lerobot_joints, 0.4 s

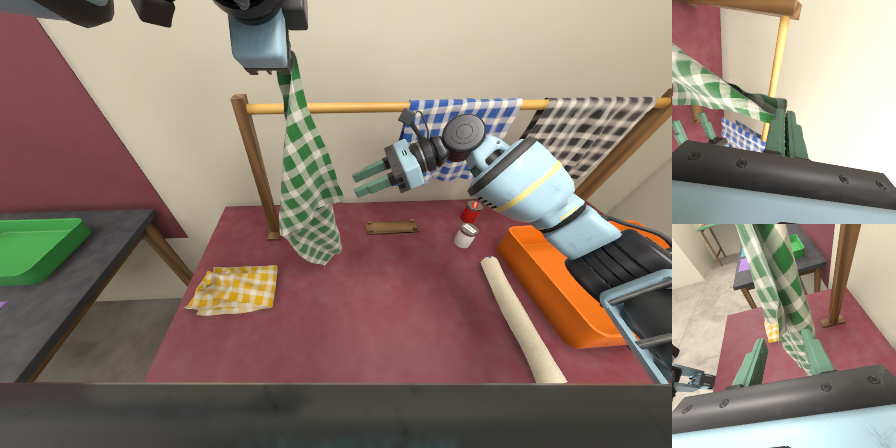R joints 80 34 -56 86 115 -66 -50, 525 -51 1148, -1 88 -47, 100 2 0, 45. L joints 147 26 -99 108 -109 80 -5, 505 75 1385, 88 0 -47, 47 0 88, 2. Torso joints 502. Base. Head 0 45. Camera 115 0 1430, 71 0 -70, 0 -100 0
{"right_j1.pos": 80.0, "right_j2.pos": 33.7, "right_j3.pos": -56.2, "right_j4.pos": 85.7, "right_j5.pos": 115.3, "right_j6.pos": -65.9, "right_j7.pos": -50.0, "right_grip.pos": 41, "left_j1.pos": 146.9, "left_j2.pos": 26.0, "left_j3.pos": -98.7, "left_j4.pos": 107.9, "left_j5.pos": -109.0, "left_j6.pos": 80.0, "left_j7.pos": -5.1, "left_grip.pos": 2, "t1.pos": 502.4, "forward.pos": 0.0, "left.pos": 0.0, "turn_left.pos": 0.0, "pan.pos": 0.1, "tilt.pos": 44.8}

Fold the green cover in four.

{"right_j1.pos": 78.9, "right_j2.pos": 30.4, "right_j3.pos": -58.5, "right_j4.pos": 87.0, "right_j5.pos": 112.0, "right_j6.pos": -61.7, "right_j7.pos": -47.7, "right_grip.pos": 37, "left_j1.pos": 146.9, "left_j2.pos": 26.0, "left_j3.pos": -98.7, "left_j4.pos": 108.0, "left_j5.pos": -109.1, "left_j6.pos": 80.0, "left_j7.pos": -5.1, "left_grip.pos": 0, "t1.pos": 502.4, "forward.pos": 0.0, "left.pos": 0.0, "turn_left.pos": 0.0, "pan.pos": 0.1, "tilt.pos": 44.8}
